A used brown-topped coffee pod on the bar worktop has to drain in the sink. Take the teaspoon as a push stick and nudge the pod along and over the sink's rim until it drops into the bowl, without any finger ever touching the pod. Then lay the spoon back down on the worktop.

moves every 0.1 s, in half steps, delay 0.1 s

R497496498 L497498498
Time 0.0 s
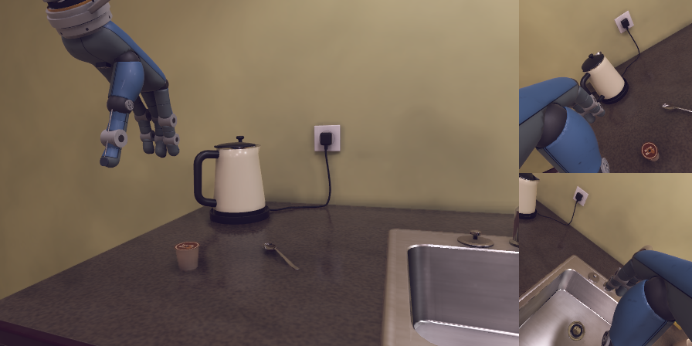C509 R599496343500600500525500597153t526483696i537667699m507668700r478668694e608415202 L447510408500600500475500403154t526517696i537333698m507332700r478331694e412383288

Li499500500m500503500
Li496500500m500531498r500517502
L497496498i493500499m501569477r500566490
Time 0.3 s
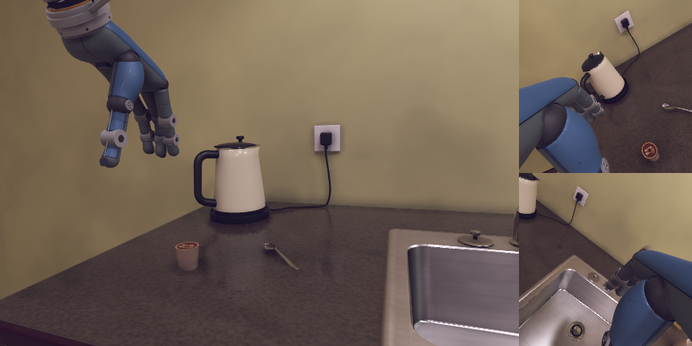C509 R599496343500600500525500597153t526483696i537667699m507668700r478668694e608415202 L447511408500600500475500403154t526517696i537333698m507333700r478331694e413383288

Li492500499m503586440r502594454
Li493500499m503563433r504580417
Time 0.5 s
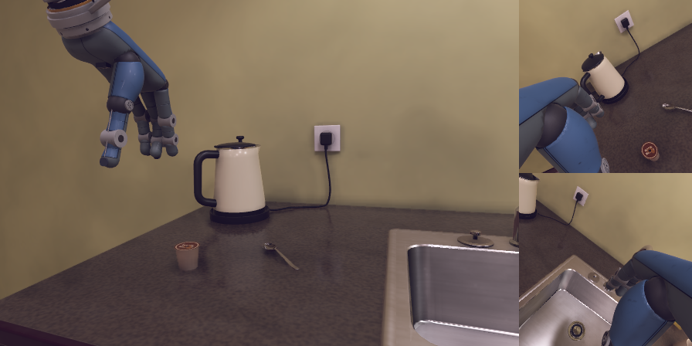C509 R599496343500600500525500597153t526483696i537667699m507668700r478668694e608415202 L447511408500600500475500403132t526517696i532334698m508385687r478377691e413383288

Lm503527451r504537426
Li499500500
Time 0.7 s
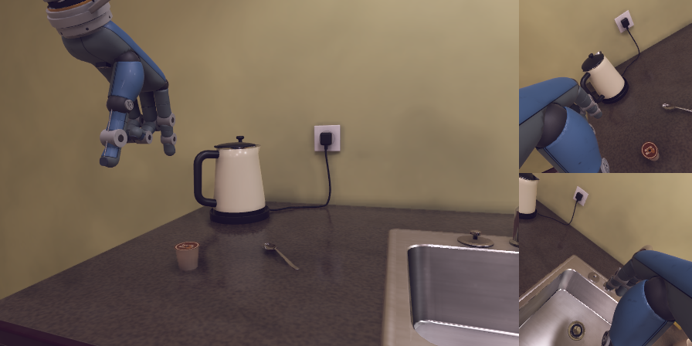C509 R599496343500600500525500597153t526483696i537667699m507668700r478668694e608415202 L447510408500600500475500403113t526518696i528333698m509424645r480428648e413383288

Lm500502490r500500488
Lm500501493
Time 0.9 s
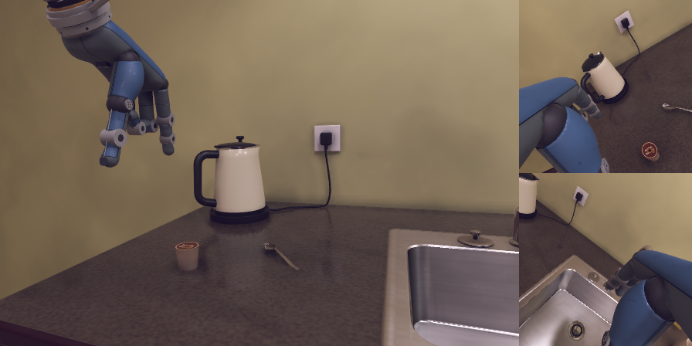C509 R599496343500600500525500597153t526483696i537667699m507668700r478668694e608415202 L447510408500600500475500403111t527518696i527333697m511430626r482435609e413383288

Lm500500495
hold
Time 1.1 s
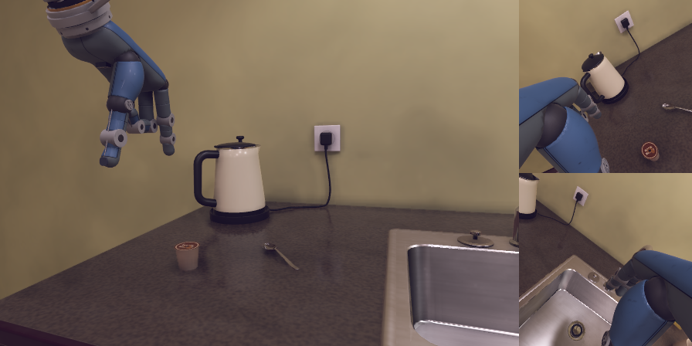C509 R599496343500600500525500597153t526483696i537667699m507668700r478668694e608415202 L447510408500600500475500403110t527518696i527333697m511430621r481435607e413383288

L497498498t500497501i499511502
L506502499500504500500t500489502i500519502
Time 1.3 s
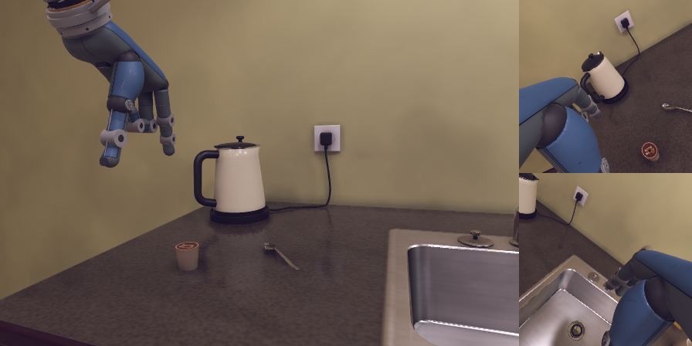C509 R599496343500600500525500597153t526483696i537667699m507668700r478668694e608415202 L447510408500600500475500403110t527518696i527333698m511430620r481436607e413383288

L516510501502508501500t500489502i500518502
L540526508503516502500t500489500i500513500
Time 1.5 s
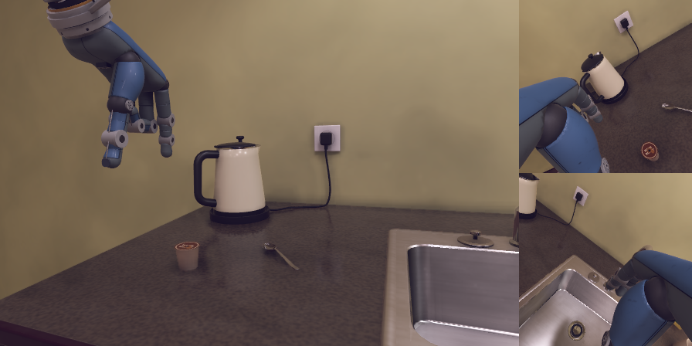C509 R599496343500600500525500597153t526483696i537667699m507668700r478668694e608415202 L448511408500600500473500404092t527508698i527351700m511430620r481436607e412383289

L560542514503524502500t500490500i500512500
L588558520505534503500t500490500i500511500
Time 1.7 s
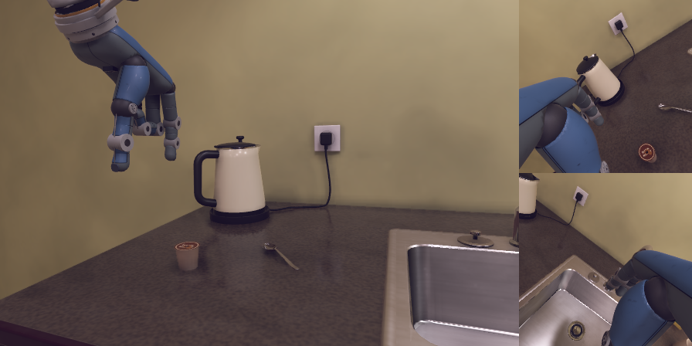C509 R599496343500600500525500597153t526483696i537667699m507668700r478668694e608415202 L451513409499600501469500405086t527504698i527356700m511430620r481436607e412384290

L601570525505540503500t500488500i500512500
L610576526507544504500t500489500i500512500
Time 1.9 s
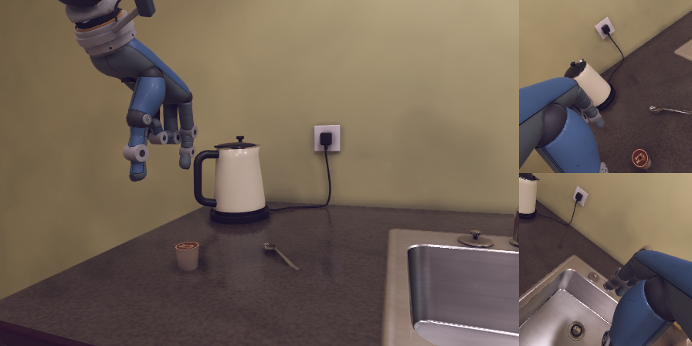C509 R599496343500600500525500597153t526483696i537667699m507668700r478668694e608415202 L461520411497600502457500410073t527496698i527365700m511430620r481436607e413391298

L613578525508544503500t500490500i500512499
L614576524509544501500t500489500i501512492
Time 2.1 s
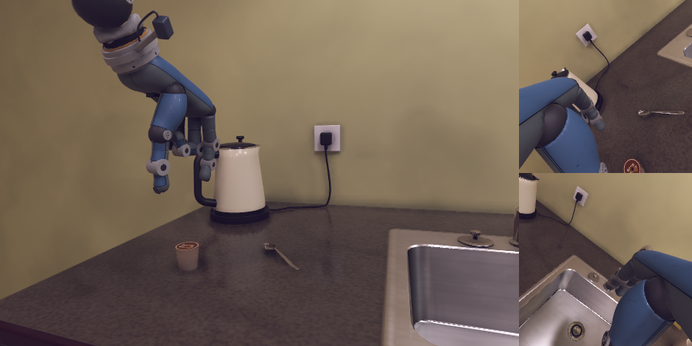C509 R599496343500600500525500597153t526483696i537667699m507668700r478668694e608415202 L468525413495600502449500414064t527490698i527371700m511430620r481436607e413394301

L614574524509544501500t500490500i502511485
L611574524509542501500t500490500i503511481
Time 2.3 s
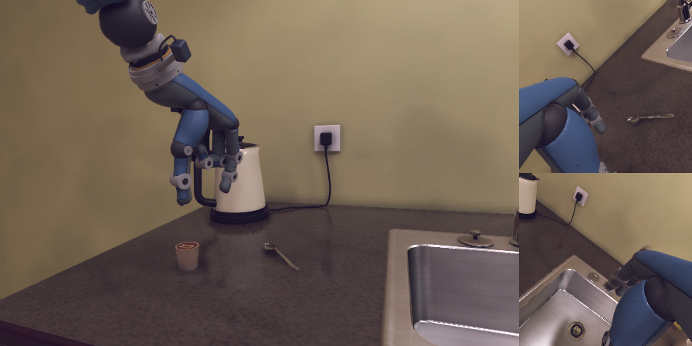C509 R599496343500600500525500597153t526483696i537667699m507668700r478668694e608415202 L478531415494600504438500421053t527484698i527380695m511430620r481436607e414401307

L607576524509542501500t500490497i503510487
L603576523510538499500t501490492i502510494
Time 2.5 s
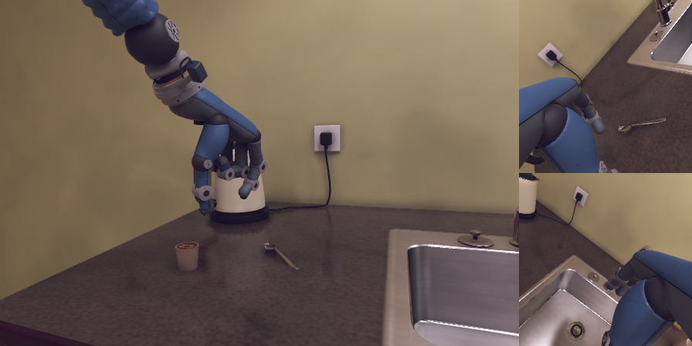C509 R599496343500600500525500597153t526483696i537667699m507668700r478668694e608415202 L489539418493599507427499432041t527476698i530389680m511430620r481436607e417415315

L596578522508536498500t502489485i502509499
L581578519508528498500t502489480i501506499
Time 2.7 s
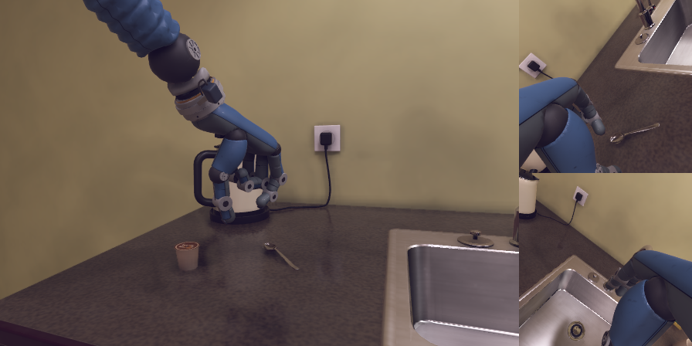C509 R599496343500600500525500597153t526483696i537667699m507668700r478668694e608415202 L496544420492599509421499438034t528471693i531394679m511430620r481436607e417420318

L566578513507520497500t501489485i500506499
L545566509505512496500t500490493
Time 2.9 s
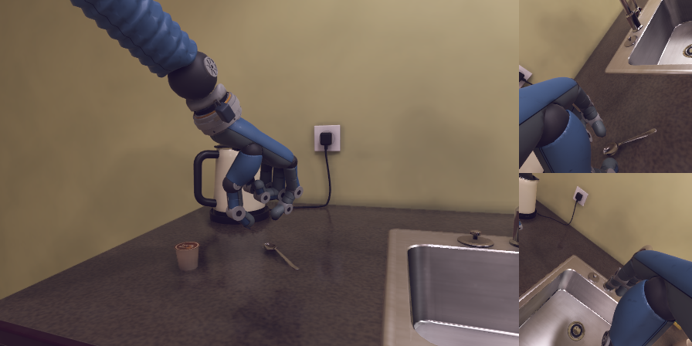C509 R599496343500600500525500597153t526483696i537667699m507668700r478668694e608415202 L504553422492599511416499446021t529461678i532398678m511430620r481436607e421435323

L528548502t500492498
L513526499t500494500
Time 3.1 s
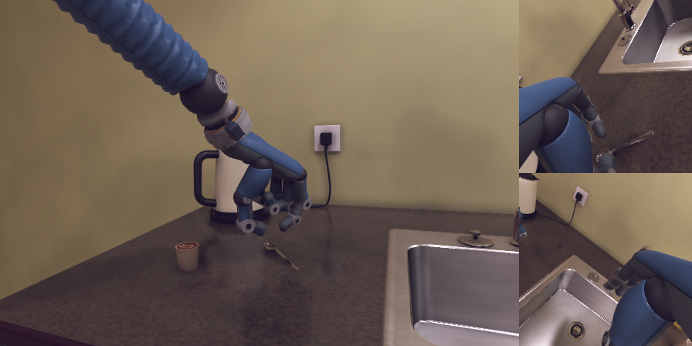C509 R599496343500600500525500597153t526483696i537667699m507668700r478668694e608415202 L507558423493599511415500448015t529456676i532400678m511430620r481436607e422441324

Lt500496500
Lt501497500
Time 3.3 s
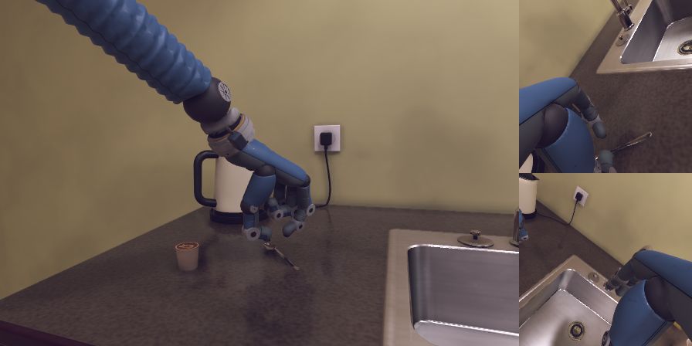C509 R599496343500600500525500597153t526483696i537667699m507668700r478668694e608415202 L508560423494599512414501448012t529453676i532400678m511430620r481436607e422442324

Lt501495499i501503499m500500497r500500497
Lt500500499i500500501m500500499r500500499
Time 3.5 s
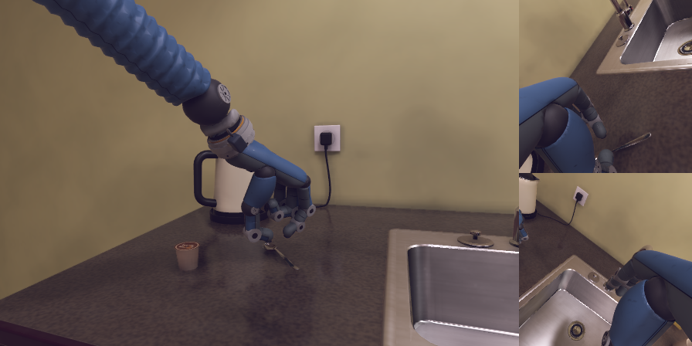C509 R599496343500600500525500597153t526483696i537667699m507668700r478668694e608415202 L508560423494599512415501448010t530451676i532401678m511430619r481436606e422442324

Lt500498499i500503499m500500498r500500498
Lt500499501i500499501m500500502r500500502
Li500499500
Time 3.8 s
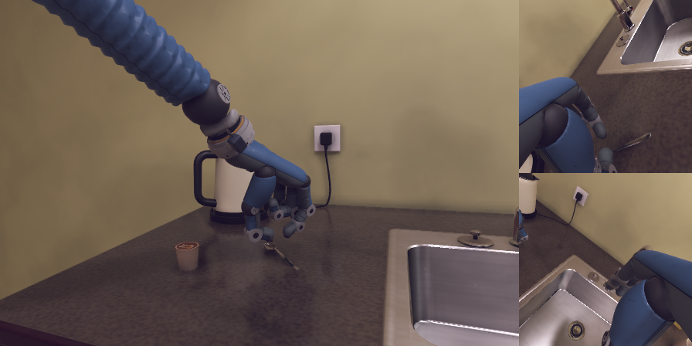C509 R599496343500600500525500597153t526483696i537667699m507668700r478668694e608415202 L508560423494599512415502448008t530450675i532402678m511430618r481436605e422442324

L493494496
L491492496
hold
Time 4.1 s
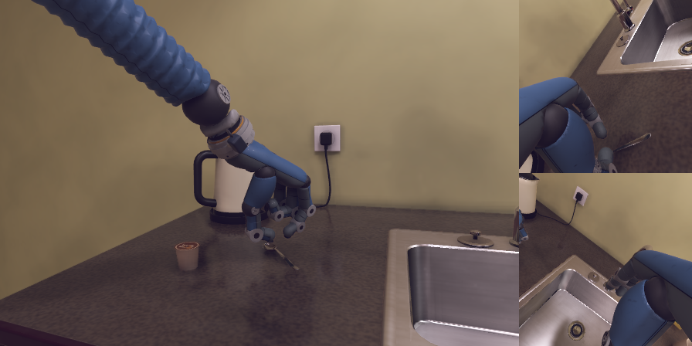C509 R599496343500600500525500597153t526483696i537667699m507668700r478668694e608415202 L508560423494599512415502448008t530449676i532401678m511430620r481436607e422442324

hold
hold
